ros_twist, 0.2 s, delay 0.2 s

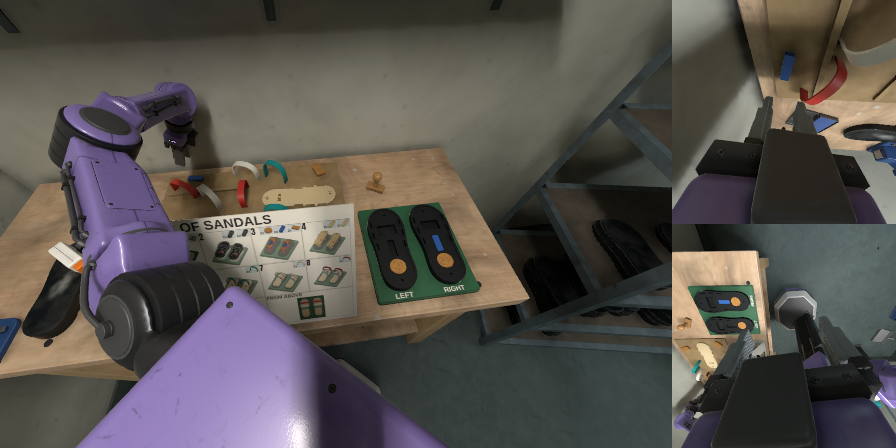R 420 -259 449, 0 0 -100, -62 -78 0, 94. L 359 805 111, -20 33 -92, -86 -52 0, 32. Base. Head 34 55. Camera 110 41 649, 47 32 -82, 56 -83 0

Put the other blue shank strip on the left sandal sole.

right_twist: {linear: {x: 0.000, y: 0.000, z: 0.000}, angular: {x: 0.00, y: 0.00, z: 0.00}}
right_gripper: {position: 0.094}
left_twist: {linear: {x: -0.001, y: -0.002, z: -0.001}, angular: {x: 0.00, y: 0.00, z: 0.00}}
left_gripper: {position: 0.032}
cmd_vel: {linear: {x: 0.000, y: 0.000}, angular: {z: 0.00}}
head: {pan: 0.00, tilt: 0.00}
